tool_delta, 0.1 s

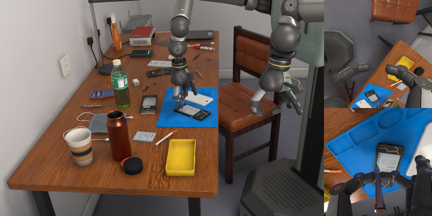R 29 702 1286, 3 100 -2, 48 0 88, 5, tips 0 -13 129, 23 81 144, 0 10 131, -23 81 144. L 266 553 884, -17 98 -8, -91 -18 -37, 26, tips 0 23 129, 23 -102 129, 0 -21 131, -23 -102 129. Base. Camera 770, -4 49 87, 100 8 0

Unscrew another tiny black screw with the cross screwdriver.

R498498500502500559495t500521484i500501500m500467468r500501500 L500500500500500500501t500501500i500500500m500500500 B500500500
